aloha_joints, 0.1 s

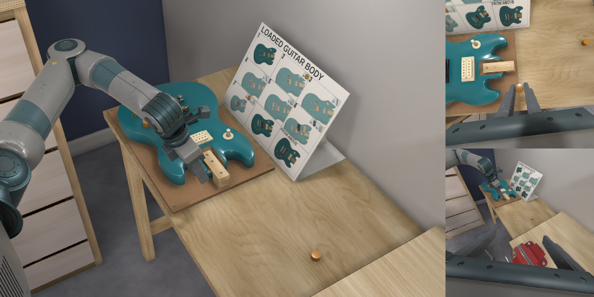R joints 75 37 -37 115 -79 86 -1, 551 -69 369, 14 73 -67, 98 -21 -3, 128. L joints 60 85 -58 134 -109 88 79, 459 472 122, 28 14 -95, 51 -86 2, 23. Torso joints 694. Base. Camera 491 -440 1101, 2 72 -70, 100 -4 -1
[1.041, 1.483, -1.011, 2.342, -1.895, 1.541, 1.382, 0.18, 1.314, 0.641, -0.651, 1.999, -1.383, 1.509, -0.017, 1.00, 0.694, 0.000, 0.000, 0.000]

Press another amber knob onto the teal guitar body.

[0.991, 1.684, -1.038, 2.326, -1.869, 1.462, 1.472, 0.11, 1.315, 0.641, -0.652, 1.998, -1.384, 1.509, -0.017, 1.00, 0.694, 0.000, 0.000, 0.000]
